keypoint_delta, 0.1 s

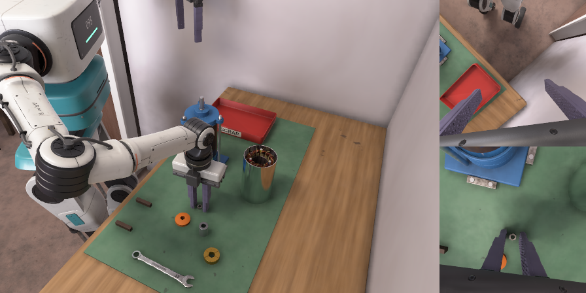R -40 718 579, 0 100 0, 93 0 -36, 26. L -99 435 1133, 0 100 0, -50 0 86, 128. Base. Camera 737, 2 65 76, 100 -2 0

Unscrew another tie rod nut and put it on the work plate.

R500489501500500500500500500 L500500500 B500500500
